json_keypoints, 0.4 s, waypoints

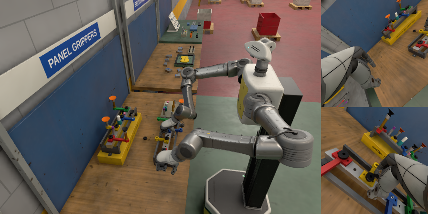R 583 100 108, 0 0 -100, 99 13 0, 40, tips 12 9 134, 14 83 136, 7 47 80, -11 44 71. L 503 548 334, 0 0 -100, -98 20 0, 26, tips 14 -21 134, 16 -80 136, 7 -47 80, -11 -44 71. Base. Camera 376 1152 1134, 18 -79 -58, -98 -19 -5
{"right": {"points": [583.0, 100.8, 228.2, 553.8, 96.6, 108.1, 613.2, 104.3, 108.4], "thumb": [11.8, 8.9, 133.6], "index": [14.4, 83.0, 136.0], "middle": [6.7, 46.9, 80.1], "ring": [-10.8, 43.7, 71.3]}, "left": {"points": [502.6, 547.6, 454.3, 479.9, 552.6, 334.4, 525.2, 543.3, 334.3], "thumb": [13.8, -21.2, 133.9], "index": [16.4, -80.4, 135.6], "middle": [6.8, -46.8, 79.8], "ring": [-10.9, -43.7, 71.4]}, "base": [0.0, 0.0, 0.000]}

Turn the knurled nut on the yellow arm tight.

{"right": {"points": [581.3, 108.5, 230.2, 561.5, 105.4, 110.2, 601.5, 113.6, 110.3], "thumb": [12.8, 13.0, 133.7], "index": [16.4, 73.9, 136.2], "middle": [6.6, 47.1, 80.4], "ring": [-10.7, 43.2, 71.0]}, "left": {"points": [502.6, 550.7, 452.8, 479.9, 555.7, 332.9, 525.3, 546.4, 332.8], "thumb": [13.6, -20.8, 134.4], "index": [15.8, -80.1, 135.6], "middle": [6.8, -46.6, 79.8], "ring": [-10.9, -43.9, 71.0]}, "base": [0.0, -0.2, 0.001]}
